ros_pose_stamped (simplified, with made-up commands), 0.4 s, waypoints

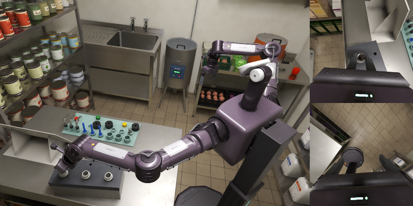R 483 -241 354, 0 0 -100, 0 -100 0, 110. L 439 785 211, 47 32 -82, 54 -84 -1, 24. Base. Camera -270 779 1109, 62 -47 -63, -57 -82 6
right_pose: {position: {x: 0.4833, y: -0.2410, z: 0.3544}, orientation: {x: 1.000, y: 0.000, z: -0.001, w: 0.001}}
right_gripper: {position: 0.1100}
left_pose: {position: {x: 0.4390, y: 0.7851, z: 0.2112}, orientation: {x: -0.915, y: -0.270, z: -0.285, w: 0.088}}
left_gripper: {position: 0.0237}
base: {forward: 0.0000, left: 0.0000, turn_left: 0.000}

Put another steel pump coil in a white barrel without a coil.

right_pose: {position: {x: 0.4837, y: -0.2413, z: 0.3542}, orientation: {x: 1.000, y: 0.000, z: -0.001, w: 0.001}}
left_pose: {position: {x: 0.4427, y: 0.7898, z: 0.2115}, orientation: {x: -0.915, y: -0.269, z: -0.288, w: 0.084}}
left_gripper: {position: 0.0192}
base: {forward: 0.0000, left: 0.0000, turn_left: -0.001}
